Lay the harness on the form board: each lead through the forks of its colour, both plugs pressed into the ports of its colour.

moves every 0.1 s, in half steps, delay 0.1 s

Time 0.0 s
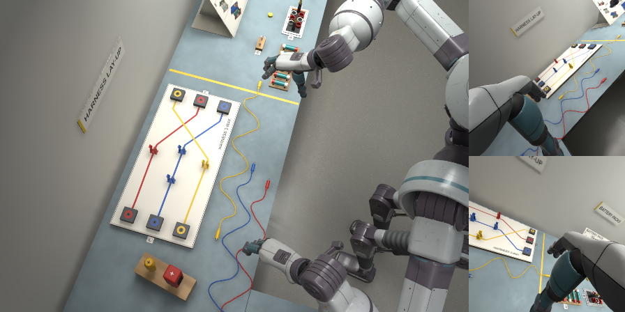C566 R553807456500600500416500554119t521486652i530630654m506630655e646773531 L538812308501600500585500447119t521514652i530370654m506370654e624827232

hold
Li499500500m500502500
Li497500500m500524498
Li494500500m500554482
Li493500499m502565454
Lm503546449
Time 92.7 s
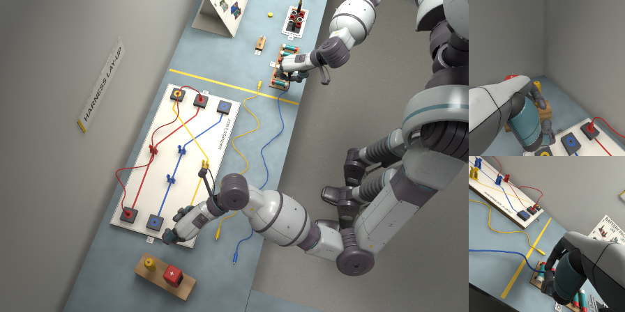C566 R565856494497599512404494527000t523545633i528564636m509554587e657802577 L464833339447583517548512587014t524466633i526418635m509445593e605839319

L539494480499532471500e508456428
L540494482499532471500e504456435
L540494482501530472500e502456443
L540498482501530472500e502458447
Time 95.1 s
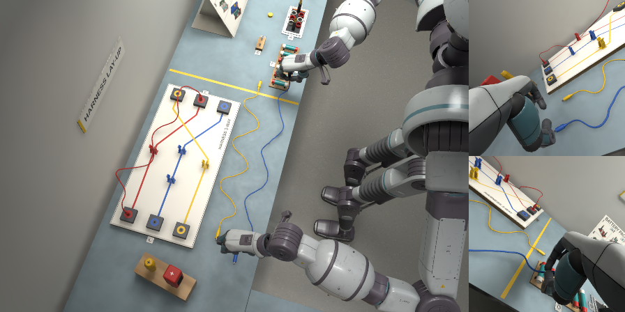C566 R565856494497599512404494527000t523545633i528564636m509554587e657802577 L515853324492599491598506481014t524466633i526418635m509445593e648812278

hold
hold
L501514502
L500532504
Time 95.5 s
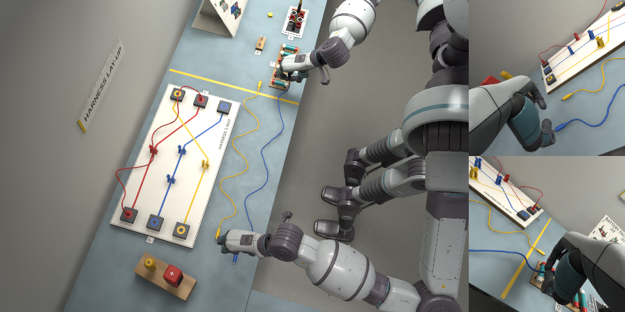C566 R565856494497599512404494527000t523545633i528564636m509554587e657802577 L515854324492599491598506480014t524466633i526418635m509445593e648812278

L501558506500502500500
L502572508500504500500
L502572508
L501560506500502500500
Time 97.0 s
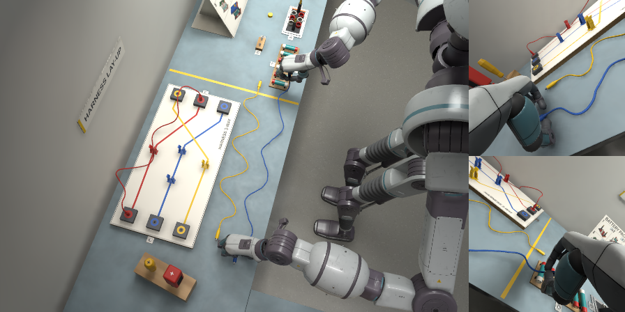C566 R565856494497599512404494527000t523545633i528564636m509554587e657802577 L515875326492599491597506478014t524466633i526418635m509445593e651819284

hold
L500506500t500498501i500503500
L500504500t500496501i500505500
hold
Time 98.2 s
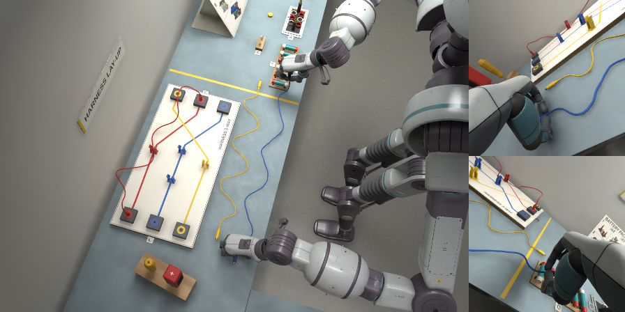C566 R565856494497599512404494527000t523545633i528564636m509554587e657802577 L515875326492599491597506478000t524458633i527431635m509445593e651819284

Lt500496500i500504501
Lt501500500i500499500
Lt501499499i500501499m500500499
Lt501496498i501504498m500500496
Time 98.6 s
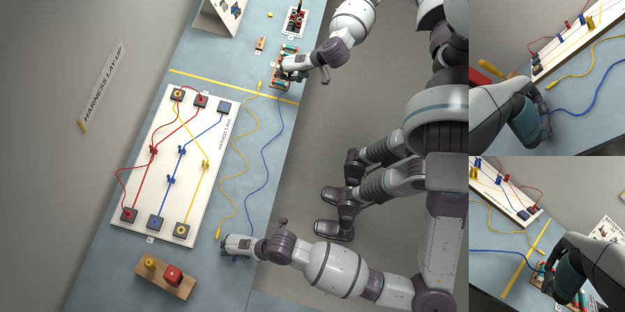C566 R565856494497599512404494527000t523545633i528564636m509554587e657802577 L515875326492599491597506478000t524456633i528432635m509445593e651819284

hold
Lm500500496
L502502499t500496499m500500496
R498500501 L502500499i500504499
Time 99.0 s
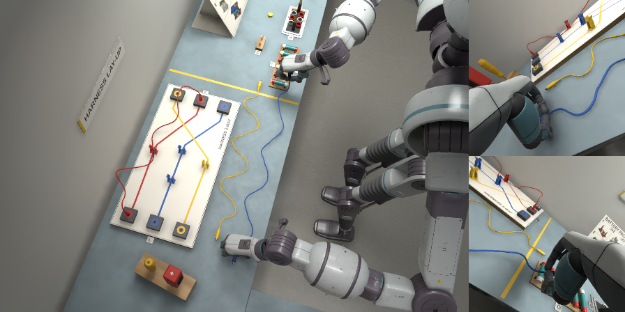C566 R565856494497599512404494527000t523545633i528564636m509554587e657802577 L515876326492599491597506478000t524455633i528433635m509445588e651819284

R494500501 L502498499t501495498i501505498m500500499
R492500502 L500496500t501495498
R490500503 L500492500t501494497i501506497
R488500504 L500488500t501493497i501507497m500500499
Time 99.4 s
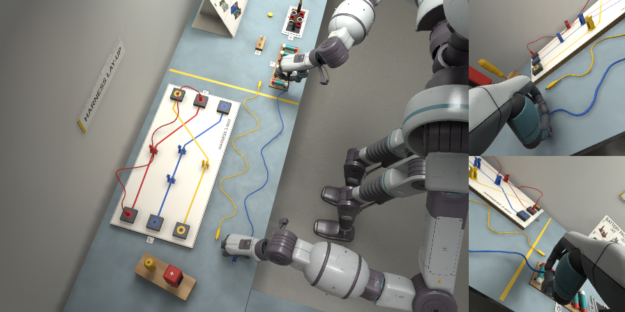C566 R564856494497599512404494527000t523545633i528564636m509554587e656802577 L515875326492599491597506478000t524454633i528434635m509445586e651819284

R487500505 L500484500m500500497
R487498505 L500482500t501492497i501508496m500500496
R483494506 L498474501m500500496
R476488510 L496462500500502500500t501495498i501505497
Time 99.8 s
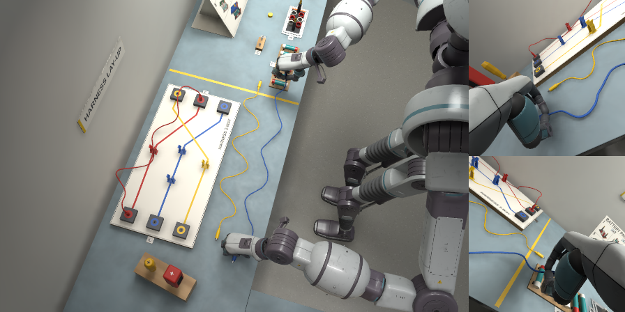C566 R562856495497599512404494527000t523545633i528564636m509554587e655802577 L515872326492599491597506478000t524454633i528434636m509445583e651818283

R473478518 L487444496498504501500t501497499i501504498m500500501
R477466530500502500500 L474426493494506501500
R486454539500504500500 L460414489492508502500m500500503
R493448544500506500500e509456527 L453406488492510502500
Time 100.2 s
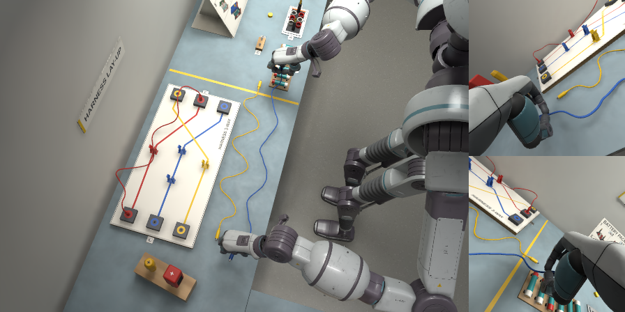C566 R557850499498599512404494528000t523545633i528564636m509554587e654800578 L511859325491599488597506475000t524454633i528434636m509445583e647814279

R493446547500506500500 L449408488492510502500
R485448546500504500500 L440412493492510502500m500500502
R471456540500504500500 L429430498494506501500
R453464536 L414448508496504500500
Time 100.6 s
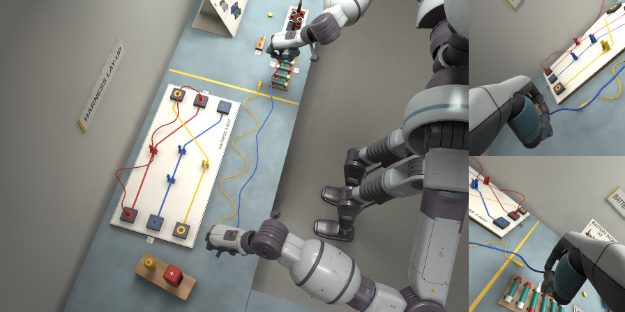C566 R555840509498599512405494531000t523545633i528564636m509554587e655791583 L500841323488598484595506468000t524454633i528434636m509445585e634803272

R440474529 L407466516e399454496
R437480526 L406476519e404460502
R438482523 L411480519
R438484523e466494495 L415486519m500500501
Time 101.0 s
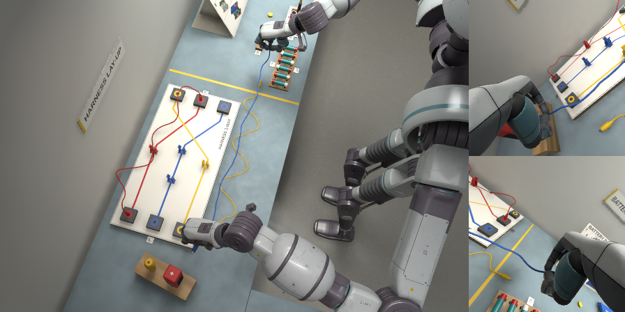C566 R543835514498599512405495532000t523545633i528565636m509554587e651789583 L482834326489598482594505467000t524454633i528434636m509445586e614794271

R433486523 L416486521e428546557
R423492526t501505498i501494496m500500498 L409492524m500500501e424564575
R408498527t501506498 L400500529m500500501e415556580
R398500533i501493495 L394502530499500503500
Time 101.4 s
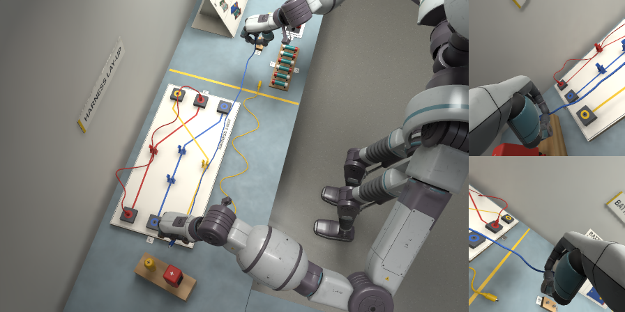C566 R529832519498599512405495532000t523545633i528565636m509554586e643789581 L464832330489598483594505467000t524454633i528434636m509445587e597800281

R396506534t502507497 L396506529
R411516528t502508497i502492495 L412516525
R432534521i502491495e467510479 L430534518
R455550514t502509496i502491494 L455552512
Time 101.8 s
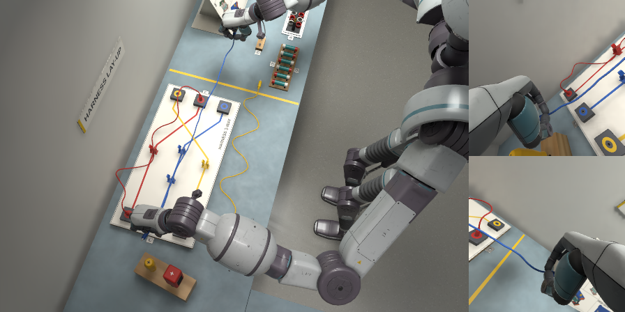C566 R509834525499599512405495532000t523545633i528565636m509554585e631791576 L444834336489598482594505467000t524454633i528434636m509445588e580805296

R472564510 L471564506
R485564506t502509496i502490494 L484564504
R493550504t502510495i502489493m500500499 L490550503
R496526502 L496524500
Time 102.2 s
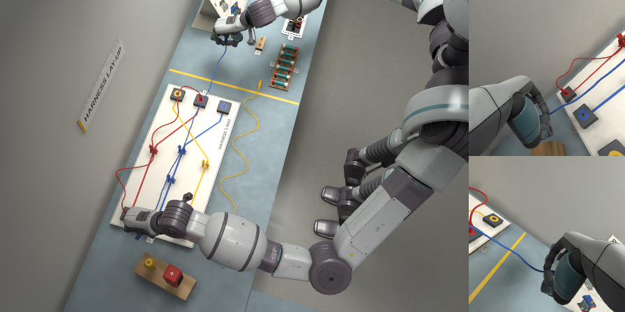C566 R503846527499599512405495532000t524546633i532563636m509554585e628795573 L438846337488598482594505467000t524454633i528434636m509445588e576808303

R501514502t502511495i497490494 L499512498
Rm500501497 L502504499m500500499
Rt503509496i498491494m500500497
Rm500500497
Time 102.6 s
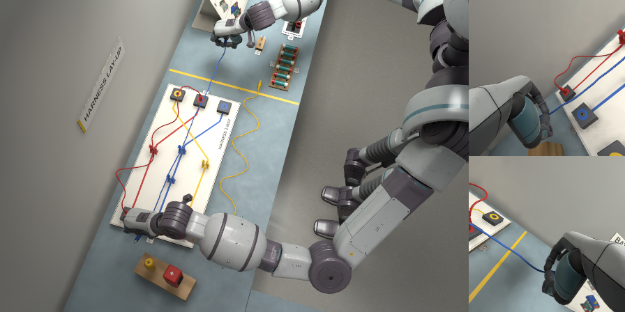C566 R503848527498599512405494532000t522546633i528564637m509555583e629796572 L438848337488598482594506467000t524454633i528434636m509445587e576809304

Rm500501497
hold
hold
hold
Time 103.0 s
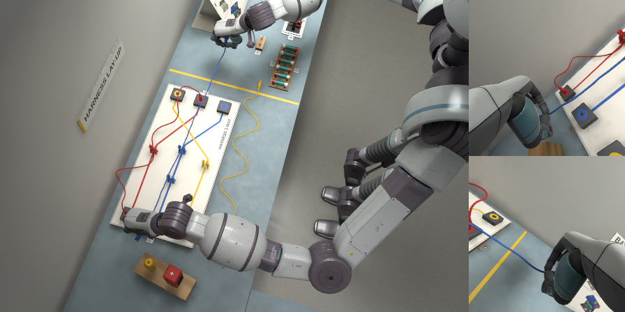C566 R503848527498599512405494532000t523546633i528564637m509556579e629796572 L438848337488598482594506467000t524454633i528434636m509445587e576810304

hold
hold
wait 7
R502500504 L498500496
R501500506 L497500495
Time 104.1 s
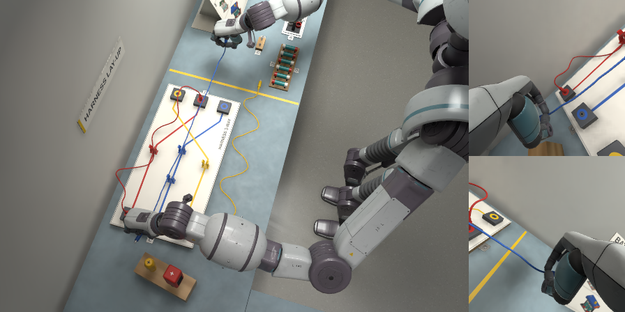C566 R503848527498599512405494532000t523546633i528564637m509556579e629796572 L438848337488598482594506467000t524454633i528434636m509445587e576810304

Rt503511495i503489492m500500499
Rt503513494i503487491 Lt501495498
Rt503514493i503486490 Li501505497m500500499
Rt504516492i504484488 Lt500494498i501506497
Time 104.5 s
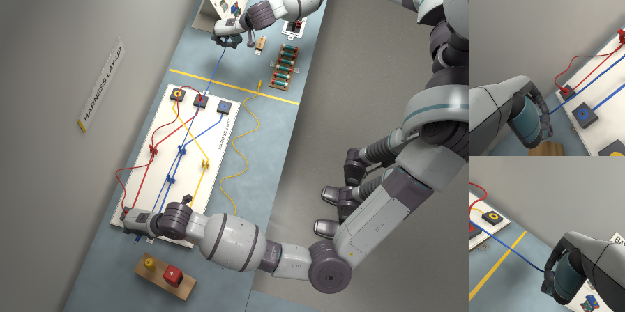C566 R503848527498599512405494532000t523546633i528564637m509556579e629796572 L438848337488598482594506467000t524454633i528434636m509445587e576809304

Rt504518491i504482487 Li501506496
Rt504520489i504481485 Lt501493497i501507496
hold
Lt501492496i501508495
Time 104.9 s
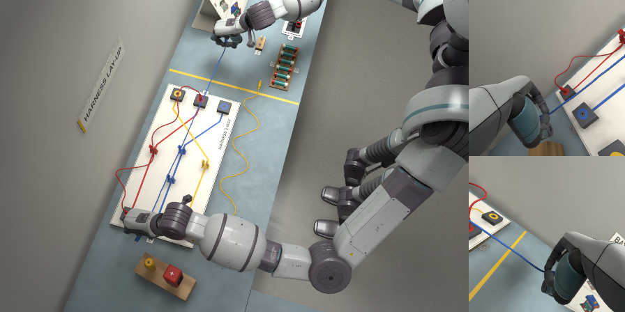C566 R503848527498599512405494532000t523546633i528564636m509556578e629796572 L438848337488598482594506467000t524454633i528434636m509445586e576809304

hold
hold
Lt501491496i502509495m500500499
hold
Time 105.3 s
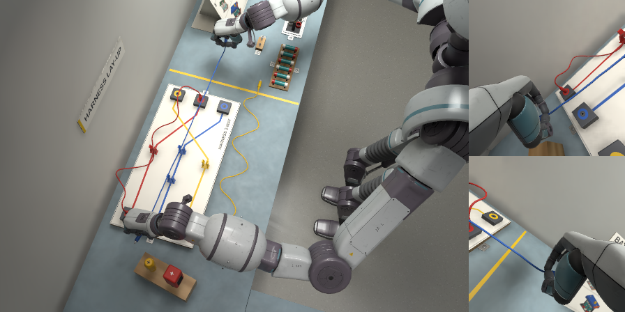C566 R503848527498599512405494532000t523546633i528564636m509556578e629796572 L438848337488598482594506467000t524454633i528434636m509445586e576809304

Lt501490495i502510494m500500499
hold
Lt501489495i502511493m500500499
hold
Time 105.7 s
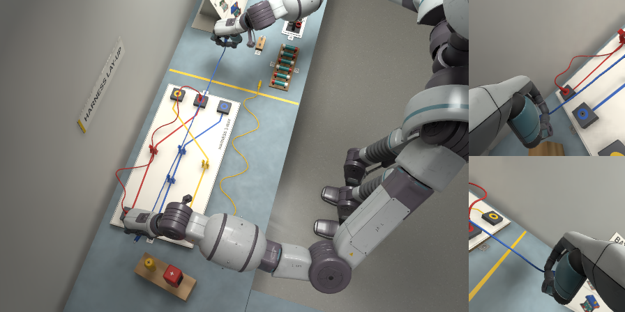C566 R503848527498599512405494532000t522546633i528564636m509556578e629796572 L438848337488598482594506467000t524454633i528434636m509445585e576809304

Lt502488494i503512492m500500498
hold
Lt502487494i503513492
hold
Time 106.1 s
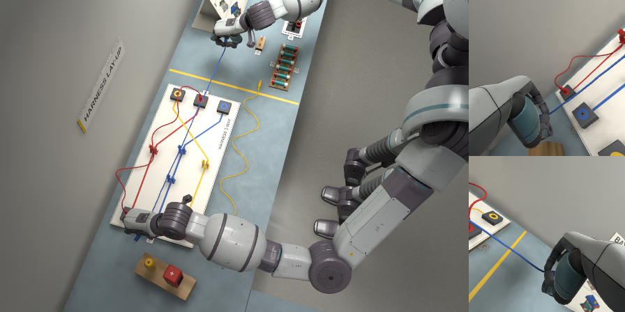C566 R503848527498599512405494532000t522546633i528564636m509556578e629796572 L438848337488598482594506467000t524453633i528434636m509445583e576809304

Lt502486493i503514491m500500499
hold
Lt502485492i503515490m500500499
hold
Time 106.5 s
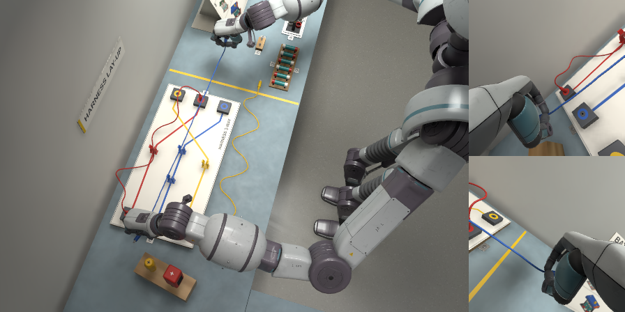C566 R503848527498599512405494532000t522546633i528564636m509556578e629796572 L438848337488598482594506467000t524453633i528434636m509445582e576809304

hold
Lt502487494i502513492m500499499
Lt502490496i501511494
Lt501493497i501508495m500500501
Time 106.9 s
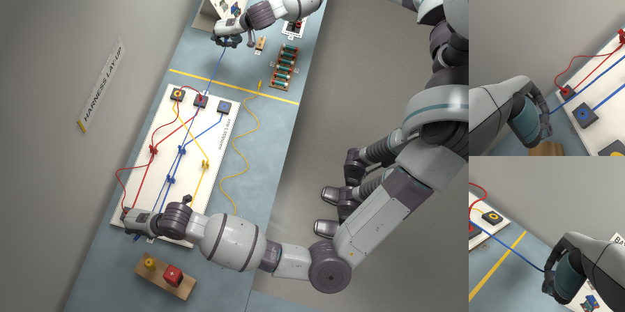C566 R503848527498599512405494532000t522546633i528564636m509556578e629796572 L438848337488598482594506467000t524453633i528434636m509445581e576809304

Lt501495498i501506497m500501503
Lt501497499i501504498m500501504
Lt501496498i501505497m500500504
hold
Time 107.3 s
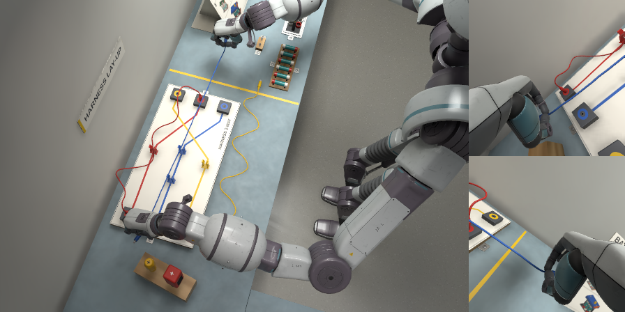C566 R503848527498599512405494532000t522546633i528564636m509556578e629796572 L438848337488598482594506467000t524454633i528434636m509446584e576809304

hold
Lt501494497i501506496
hold
Lt501493497i501507496
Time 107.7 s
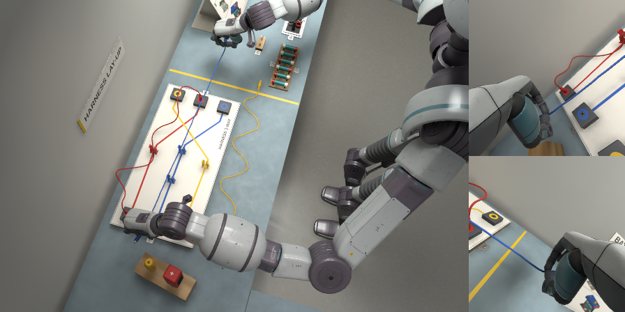C566 R503848527498599512405494532000t522546633i528564636m509556578e629796572 L438848337488598482594506467000t524454633i528434636m509445586e576809304

hold
Lt501492496i502508495m500500499
hold
Lt501491496i502509494
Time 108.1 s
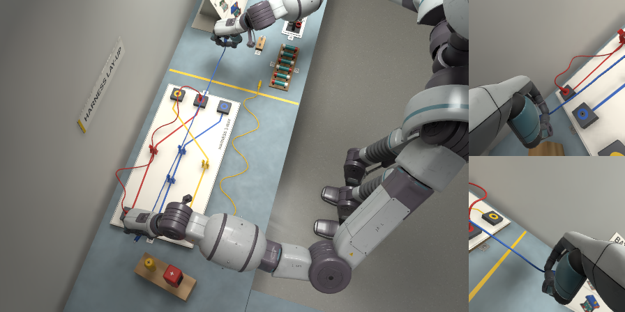C566 R503848527498599512405494532000t522546633i528564636m509556578e629796572 L438848337488598482594506467000t524454633i528434636m509445586e576809304

hold
Lt501490496i501510494m500500499
hold
Lt502489495i503511493m500500499
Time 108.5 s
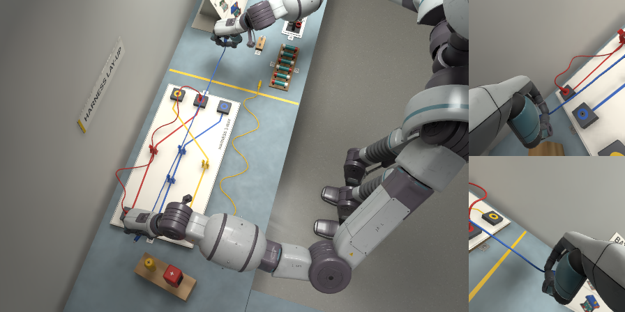C566 R503848527498599512405494532000t522547633i528564636m509556578e629796572 L438848337488598482594506467000t524453633i528434636m509445585e576809304

hold
hold
R500510504 L499510498t501489494i495509494m500500499
R498520505 L496520502
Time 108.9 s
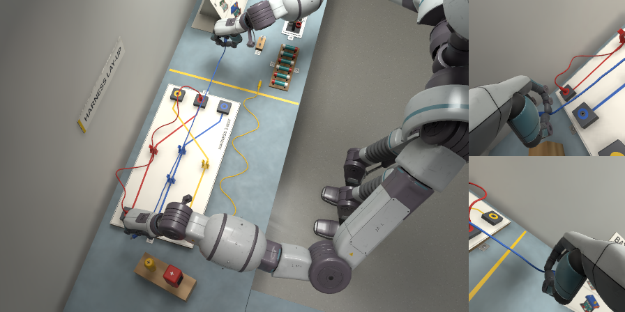C566 R503848527498599512405494532000t522547633i528564636m509556578e629796572 L437848337488598482594506467000t524452633i536437635m509445584e576809304

R496538509 L497538506
R494550510e502510495 L493548508t503488494i497512493m500500498
R496556509 L494556505t503487494i498513492
R496550509 L495552503
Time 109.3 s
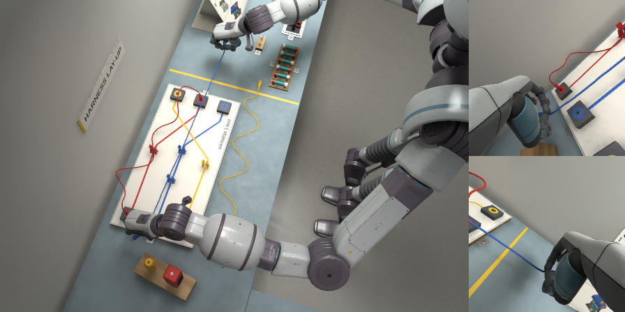C566 R502856529498599512405494532000t522547633i528564636m509556578e629798571 L437856338488598482594506467000t522452632i532435636m509445582e576812306

R495544507 L496544500t504486493i499515491
R496540505 L495538498t505485492i501516490m500500499
R495532503 L492530497
R496526505 L495524498t506484491i503517488
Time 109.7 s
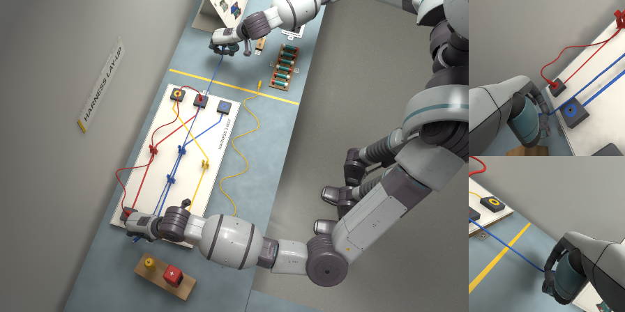C566 R501865529498599512405494532000t522547633i528564636m509556578e629801569 L436865339488598482594506467000t521452633i528435636m509445581e576814309

R502516504 L501514497
R512508501 L510508493t505486494i503514491
R515502499 L514502493t505489495i502512493
R515500499 L514498493t505492496i502509494m500500501
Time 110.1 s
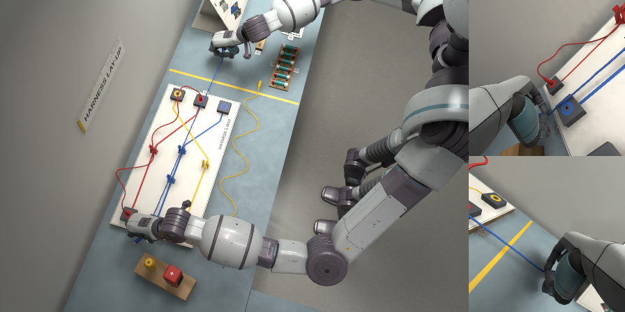C566 R501867529498599512405494532000t522547633i528564636m509556578e630803568 L436867339488598482594506467000t521452633i528435636m509445581e576815310

R504500495 L507494501t503493497i499508495m500500503
R495500491 L503490510
R489496488498500501500 L499484516502498499500
R491492482495502503500t504516492i503484488 L499476521505496502500t503494498i501507496m500500502
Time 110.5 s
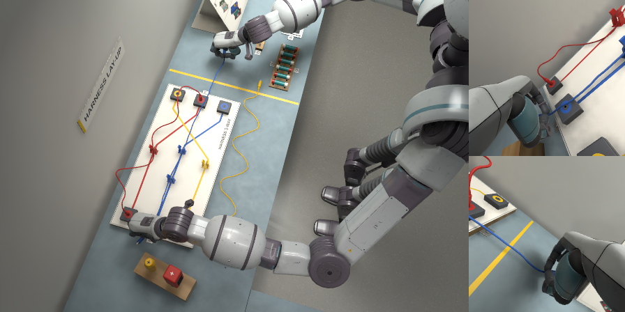C566 R502867528498599512405494532000t522547633i528564636m509556578e630803568 L438866340488598482594506467000t522453633i528434637m509445584e578815309

R497478477490508507500t504512494i502487491m500501499e501500502 L502462521512490505500i501507495
R506468472483512511500t504509496i502490493 L508452520518484509500t503495498i501507496m499500500
R512458471479514515500 L512446519523478510500t502496498i500506496
R517456471475516517500m500499500 L512440519528476510500m500500501
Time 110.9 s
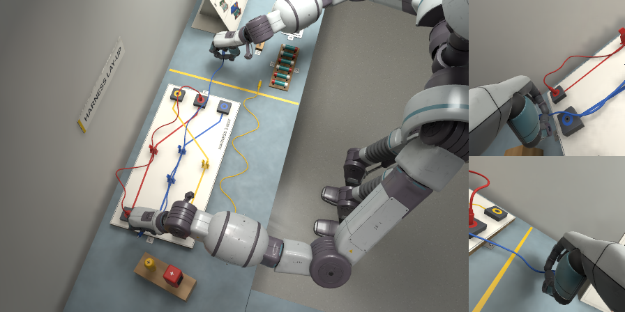C566 R501862523493600504408492538000t521546633i528564636m509557577e630804568 L439858344485598490596512476000t523453633i528434637m509445585e579817309

R516456469475518517500 L512440519528476510500t502495498i501506496
R516458469475516517500m500499501 L510440520528476510500
R513460469475516517500m500500501 L510446520526474511500t502494498i501507496m500500499
R514464470475516517500t504511495i502488492 L510450520526474511500t502493497
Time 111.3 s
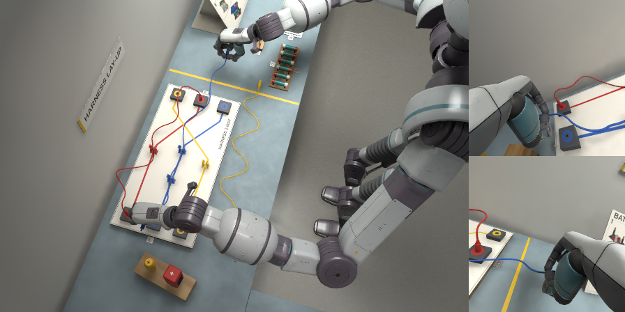C566 R504853516480597488414488550000t521546633i528564636m509556578e637806569 L440846349478597507597523496000t523453633i527434637m509445586e584821309

R513474473477516516500i502489492e526514498 L512464514526476511500
R513486477481514515500i502488492 L510478511529476512500t502495498i501506496m500500501
R510496481482512514500t503509496i500490493 L511492508528474510500t502494498i501507496
R510502481481512512500 L510500506526474511500
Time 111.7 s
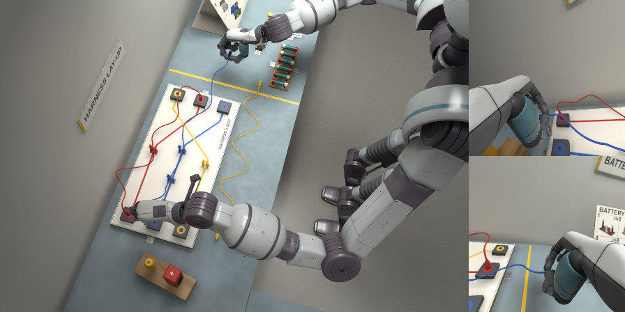C566 R506848510467592476422488561000t521546633i529564636m509556579e643809569 L442839352467592520594529519000t523453633i527434637m509445585e590829315

R507502483481512512500 L510502506526474511500t502493497i501508495
R509502482481512512500 L510502506526476511500t502492497i502508495
R509504482482512514500 L511502508526476511500i502509494
R509504482484512513500 L511502508527474513500
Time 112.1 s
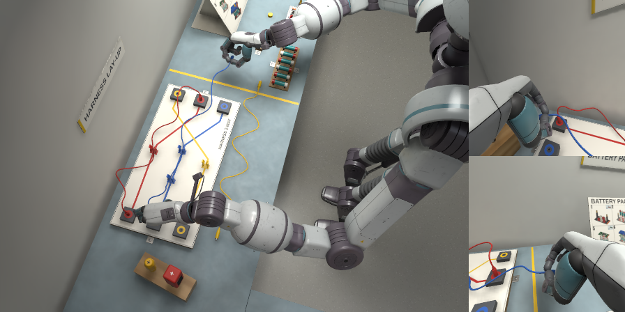C566 R508848506458585468428490569000t522546633i530564636m509556579e648815566 L444838353456585531587530540000t523453633i528434637m509445586e596838325

R509504482484512513500t504510496i501489493 L511504508527474513500t503491496i502510494
R509502482482512514500t503509496i500490493 L511502508526474511500
R511504483482512514500e527528479 L509502509526474511500t503490495i502511493m500500499
R510504481481512512500 L510502511528474510500
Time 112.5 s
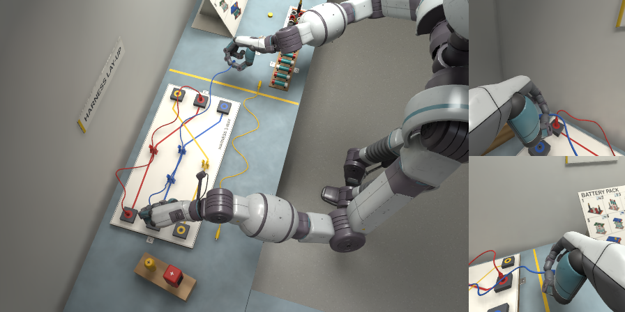C566 R509848502447576462435492575000t522547633i532562636m509556579e653821562 L446838355444574537575527561000t523453633i528434637m509445586e602847340

R509504482481512512500t502509496i496493495 L512504510528474510500t503489495i502512492e523528587
R508504480482512514500 L511504508526474511500e523522571
R510504481482514514500 L510510497526474511500t503488494i503513491m500500499e527516552
R510504477481514515500t503511495i497491494 L511516487527474513500e528514537
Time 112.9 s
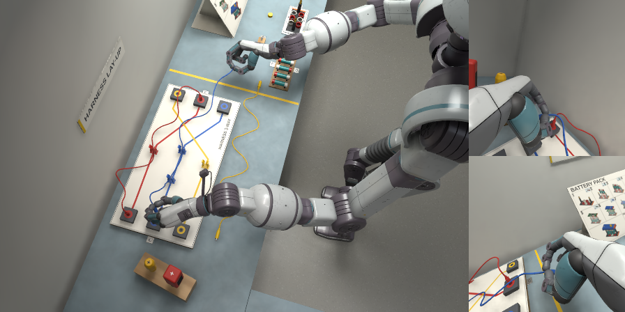C566 R511849498438566458442497581000t523547633i533561635m509556579e659827557 L447838357431561539561519577000t523453633i527434637m509445585e607853356

R510504477481514515500t503509496i497492495 L515522472527474513500t503487493i503514490m500500498e532512526
R512508476479516515500t504510495i499491493 L516530462526476511500t503486493m500500498e532512522
R510502477479516515500 L516528456528476510500i503515490e527508522
R511508474477516516500 L516532456528474510500t503485493m500500498e525508523
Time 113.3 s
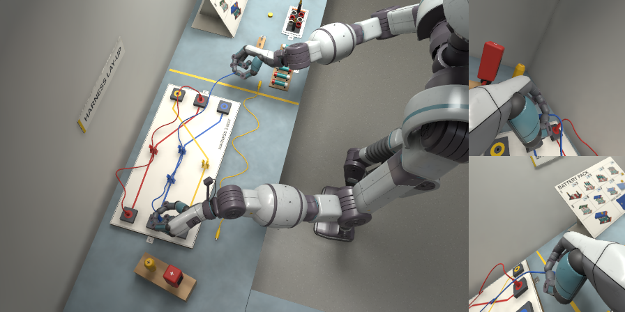C566 R512849493427553456451504587000t519547633i528563636m509556579e665835548 L450842350420548537545507589000t523453633i528434637m509445583e613855362

R510506475477516516500i502490493 L516530456527474513500t503487493i502514491m500499498e523508527
R511508474477516516500 L516530458526474511500t504485492i503516489m500499497e519508528
R511504474480516517500 L516530456528474510500i503515490e515506528
R510506475481516515500t505511494i501489492 L514528461526476511500t503489494i502512492m500500498e510504528
